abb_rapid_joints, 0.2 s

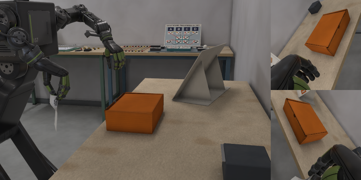R joints 22 103 -42 141 71 -33 18, 315 -281 176, 0 0 -100, 82 58 0, 0, tips 12 41 123, 23 48 125, 4 52 125, -12 45 120, -28 48 109. L joints 43 98 -59 141 70 -39 18, 321 274 178, 1 0 -100, -82 57 -1, 36, tips 15 -21 125, 21 -73 125, 4 -73 125, -13 -73 122, -28 -75 109. Torso joints 464. Base. Camera 808 -1112 434, -25 93 -25, 97 25 -2
T_ROB_R: MoveAbsJ [22.1,102.9,-41.6,141.1,71.0,-32.9,17.8], vmax, fine, tool0;
T_ROB_R: g_MoveTo 0.0;
T_ROB_R: Set_thumb [11.5,41.1,122.6];
T_ROB_R: Set_index [22.6,48.3,124.8];
T_ROB_R: Set_middle [3.6,51.5,125.4];
T_ROB_R: Set_ring [-11.9,45.0,119.9];
T_ROB_R: Set_little [-27.6,48.5,109.1];
T_ROB_L: MoveAbsJ [42.8,98.2,-59.1,141.0,70.0,-38.9,17.5], vmax, fine, tool0;
T_ROB_L: g_MoveTo 36.4;
T_ROB_L: Set_thumb [15.2,-21.1,124.6];
T_ROB_L: Set_index [21.0,-72.5,125.3];
T_ROB_L: Set_middle [4.5,-72.5,125.4];
T_ROB_L: Set_ring [-12.6,-73.0,121.9];
T_ROB_L: Set_little [-27.6,-75.1,108.9];
Set_torso [463.6];
Set_base [0.0,0.0,0.0];

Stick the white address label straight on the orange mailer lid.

T_ROB_R: MoveAbsJ [22.1,102.8,-41.6,141.0,71.1,-32.9,17.7], vmax, fine, tool0;
T_ROB_R: Set_thumb [16.5,49.1,120.6];
T_ROB_R: Set_index [20.8,47.0,124.1];
T_ROB_R: Set_middle [4.6,46.8,122.5];
T_ROB_R: Set_ring [-11.9,45.9,119.9];
T_ROB_R: Set_little [-27.6,48.4,109.1];
T_ROB_L: MoveAbsJ [42.8,98.1,-59.0,140.9,70.0,-39.0,17.6], vmax, fine, tool0;
T_ROB_L: g_MoveTo 36.1;
T_ROB_L: Set_thumb [15.3,-21.1,124.6];
T_ROB_L: Set_index [21.0,-72.1,125.8];
T_ROB_L: Set_little [-27.6,-75.0,108.9];
Set_base [-0.1,0.2,0.0];
